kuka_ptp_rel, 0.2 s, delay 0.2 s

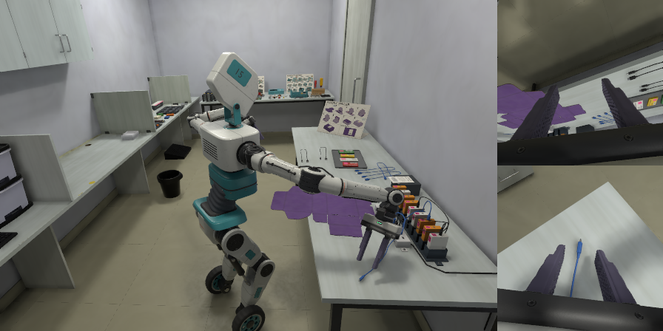R joints 95 84 -113 54 -99 99 139, 210 -741 70, -50 -9 -86, -17 99 -1, 50. L joints 119 91 -107 114 -67 71 147, 427 330 212, 33 -47 -82, 82 58 0, 70. Torso joints 320. Base. Camera -564 -1269 860, 45 80 -40, 86 -51 -6

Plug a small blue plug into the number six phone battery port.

R: PTP_REL {A1 0.62, A2 1.41, A3 1.01, A4 0.82, A5 0.39, A6 -0.72, A7 -0.56}
